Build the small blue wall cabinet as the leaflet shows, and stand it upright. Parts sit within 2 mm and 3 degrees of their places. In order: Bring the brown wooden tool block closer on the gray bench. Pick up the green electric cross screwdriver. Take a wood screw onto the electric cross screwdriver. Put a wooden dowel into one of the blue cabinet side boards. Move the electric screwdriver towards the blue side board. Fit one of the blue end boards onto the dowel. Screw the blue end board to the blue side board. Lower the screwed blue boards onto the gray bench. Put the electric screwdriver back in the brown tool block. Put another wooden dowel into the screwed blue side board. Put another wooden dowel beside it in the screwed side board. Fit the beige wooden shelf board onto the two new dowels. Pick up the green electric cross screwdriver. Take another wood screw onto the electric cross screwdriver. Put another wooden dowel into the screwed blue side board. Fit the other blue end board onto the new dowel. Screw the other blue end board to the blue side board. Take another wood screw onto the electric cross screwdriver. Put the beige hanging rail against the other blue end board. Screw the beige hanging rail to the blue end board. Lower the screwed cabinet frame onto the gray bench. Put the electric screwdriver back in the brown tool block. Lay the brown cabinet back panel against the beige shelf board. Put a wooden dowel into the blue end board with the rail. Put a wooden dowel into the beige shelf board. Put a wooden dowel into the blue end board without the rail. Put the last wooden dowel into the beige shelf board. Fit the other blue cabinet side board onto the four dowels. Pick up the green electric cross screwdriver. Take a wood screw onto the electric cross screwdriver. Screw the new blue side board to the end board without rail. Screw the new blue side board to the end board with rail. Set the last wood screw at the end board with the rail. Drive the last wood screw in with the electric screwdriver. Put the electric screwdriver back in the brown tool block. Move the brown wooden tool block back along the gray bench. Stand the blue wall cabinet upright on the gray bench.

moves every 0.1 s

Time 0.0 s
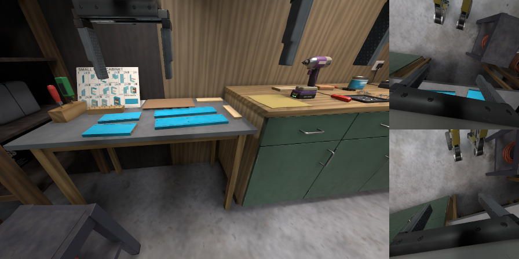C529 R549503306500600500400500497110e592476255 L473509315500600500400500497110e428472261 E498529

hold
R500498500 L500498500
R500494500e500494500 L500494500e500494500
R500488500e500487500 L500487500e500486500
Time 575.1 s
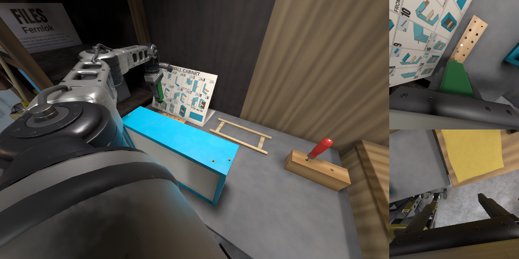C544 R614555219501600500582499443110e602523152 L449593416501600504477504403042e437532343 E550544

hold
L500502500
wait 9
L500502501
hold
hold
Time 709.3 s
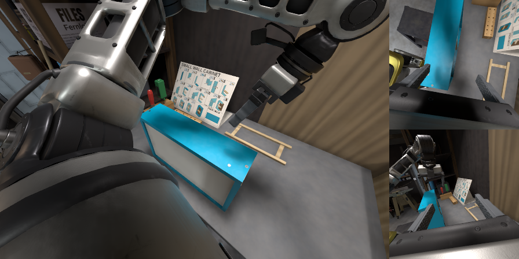C544 R597550278445500584584499555096e601564167 L531553318462591515564515575110e485492334 E550544

L514521441504495493500e531494483
L509528447504497491500e527496484
L504528460503499492500e522503491
L501523473502500493500e515507497
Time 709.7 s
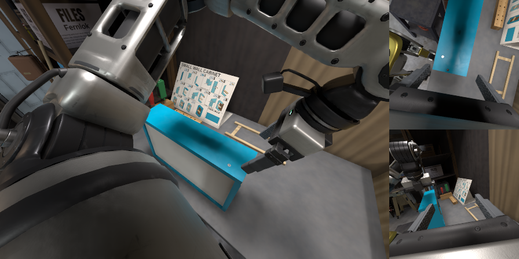C544 R597550278445500584584499555096e601564167 L535564295471593520561502579110e497490328 E550544

L500514487
hold
hold
hold
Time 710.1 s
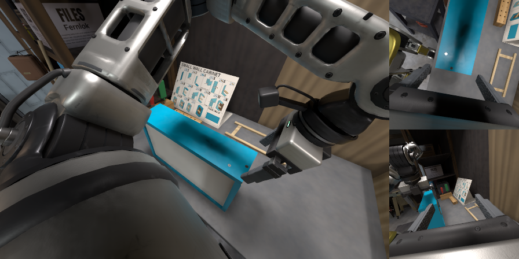C544 R597550278445500584584499555096e601564167 L535566293473594520561500579110e499492328 E550544

hold
hold
L500500499
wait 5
R500501500
hold
hold
L500501501
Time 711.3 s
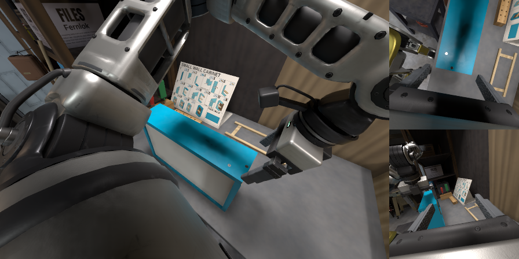C544 R597550278445500584584499555096e601564167 L535566292473594520561500579110e499492328 E550544

L500505501
L499509501
L498514502501500500500
L498518503
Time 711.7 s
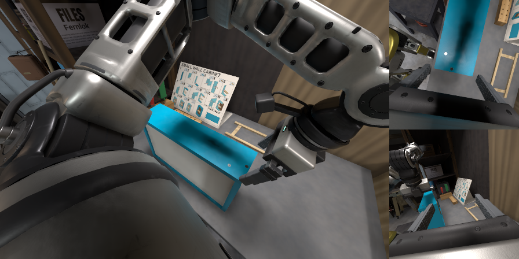C544 R597550278445500584584499555096e601564167 L535569293473594520561500579110e500493328 E550544

L497518503
L496515503
L497513503
L497512502
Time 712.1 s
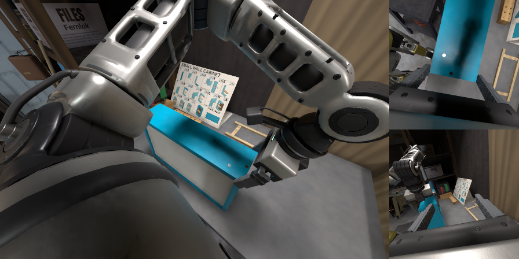C544 R597550278445500584584499555096e601564167 L534576294473594521561500579110e501497330 E550544

L497510502
L498507502
hold
hold
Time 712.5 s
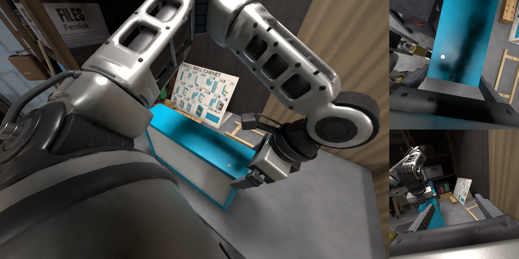C544 R597550278445500584584499555096e601564167 L533580295473594521561500579110e501498331 E550544

L500500500500500500460
L500500500500500500460
L500500500500500500490
L500500500500500500490
L500500500500500500490
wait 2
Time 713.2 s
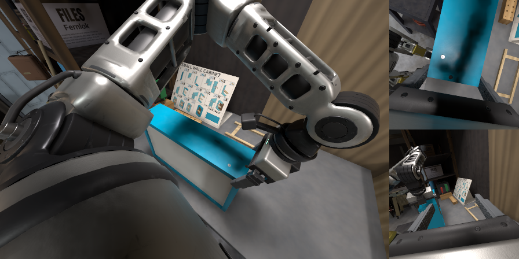C544 R597550278445500584584499555096e601564167 L533580295473594521561500579105e501498331 E550544

L496493503499500498500
L492483506497500496500e475490508
L492470506494500493500e462486511
R499499500 L495461503493500490500e457487511
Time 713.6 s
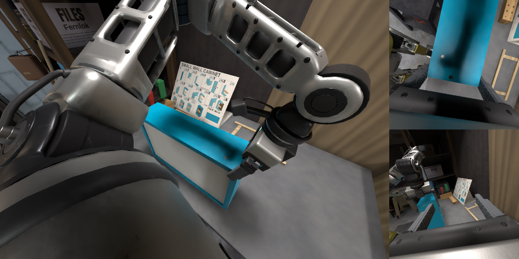C544 R597550278445500584584499555096e601564166 L530572297480597516561500579105e493495333 E550544

L503455497491500488500e460489508
L510449493490500487500e465491505
L511449491490500487500e469494503
L508453493490500487500e471497503
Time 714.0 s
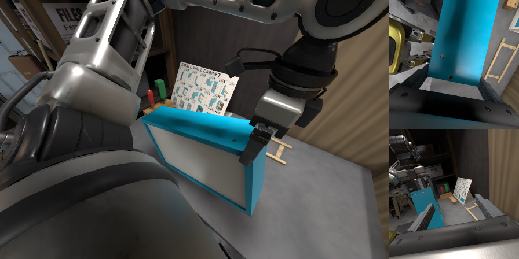C544 R597550278445500584584499555096e601564167 L532555295495600504561500579105e477492336 E550544

R500500500 L505458495490500488500e472500503
L505460496490500487500e474502503
L503464497491500487500e474505504
L502466499490500487500e474508505
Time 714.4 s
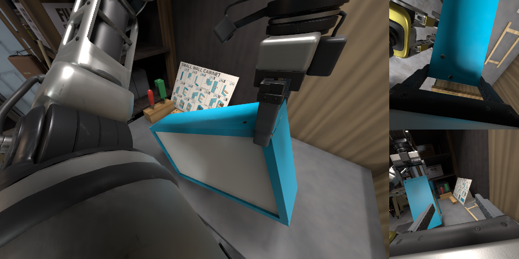C544 R597550279445500584584499555096e601564167 L534537294516598487562500579105e465493338 E550544

L500471500491500487500e474509504
L498473501491500487500e474512504
L497477502491499487500e473515504
L494480504490499487500e471519504
